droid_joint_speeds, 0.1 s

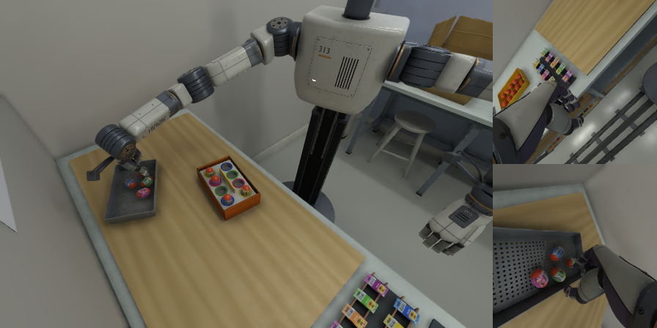R joints 68 31 -57 39 36 -107 86, 612 -457 88, -32 20 -93, -9 -98 -17, 26, tips 15 19 124, 15 76 126, 6 43 74, -10 40 66, -21 39 59. L joints 104 92 -115 120 84 -62 -2, 392 399 138, -27 16 -95, -82 48 31, 18, tips 15 -30 124, 21 -63 126, 4 -63 125, -13 -64 122, -28 -66 109. Torso joints 737. Base. Camera 897 130 688, -61 -35 -71, -52 86 2

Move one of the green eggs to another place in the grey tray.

[-0.07, -0.12, 0.00, -0.26, -0.05, 0.22, -0.01, 0.73, 0.000, 0.000, 0.000, 0.000, 0.000, 0.000, 0.000, 0.000, 0.000, 0.000, 0.000, 0.000, 0.000, 0.000, 0.000, 0.00, -0.01, 0.00, -0.01, 0.00, 0.01, -0.01, 0.81, 0.000, 0.000, 0.000, 0.000, 0.000, 0.000, 0.000, 0.000, 0.000, 0.000, 0.000, 0.000, 0.000, 0.000, 0.000, 0.000, 0.000, 0.000, 0.00]
